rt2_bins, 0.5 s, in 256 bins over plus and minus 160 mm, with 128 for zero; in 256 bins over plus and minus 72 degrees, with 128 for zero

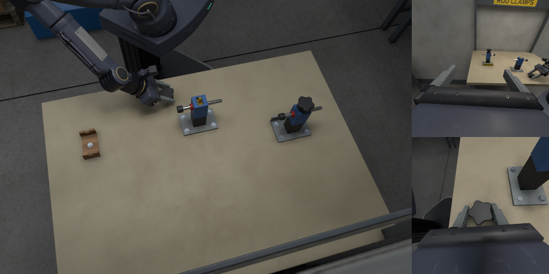R 255 -362 23, 47 53 -71, 75 -67 0, 50. L 338 230 326, 69 -71 -16, -72 -69 -4, 110. Base. Camera 647 -891 1074, -17 39 -90, 87 50 5

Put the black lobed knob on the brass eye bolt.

0 129 127 165 128 128 133 162 128 128 128 128 128 128 0 128 128 128
